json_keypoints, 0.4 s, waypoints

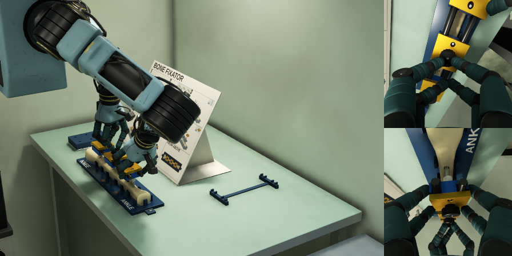R 299 -27 90, -4 59 -81, -100 0 5, 49, tips 19 -31 131, 19 33 131, -19 29 131, -19 -28 130. L 291 89 120, -2 6 -100, -94 -35 -1, 8, tips 19 12 129, 19 -13 129, -19 -4 127, -19 6 128. Base. Camera -315 -1367 795, 48 79 -37, 85 -52 0
{"right": {"points": [304.5, -97.2, 186.5, 333.7, -26.4, 88.0, 265.3, -26.6, 91.4], "thumb": [18.6, -31.4, 131.0], "index": [18.6, 33.3, 131.0], "middle": [-18.6, 28.7, 130.5], "ring": [-18.6, -28.4, 130.4]}, "left": {"points": [293.2, 81.6, 239.9, 277.9, 84.1, 120.0, 304.5, 94.0, 120.2], "thumb": [19.0, 11.8, 129.1], "index": [18.6, -12.8, 129.1], "middle": [-18.6, -4.2, 127.1], "ring": [-18.6, 5.8, 127.6]}, "base": [0.0, 0.0, 0.000]}

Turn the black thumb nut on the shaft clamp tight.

{"right": {"points": [305.6, -96.9, 186.1, 327.4, -26.1, 87.9, 273.8, -26.5, 90.5], "thumb": [18.6, -27.6, 130.0], "index": [18.6, 25.0, 129.8], "middle": [-18.6, 28.8, 130.9], "ring": [-18.6, -25.5, 129.7]}, "left": {"points": [297.0, 81.9, 226.5, 286.8, 91.8, 107.0, 306.8, 91.6, 106.9], "thumb": [18.3, -9.2, 118.1], "index": [18.6, 20.2, 109.2], "middle": [-18.6, 18.7, 111.2], "ring": [-18.6, -18.1, 111.6]}}
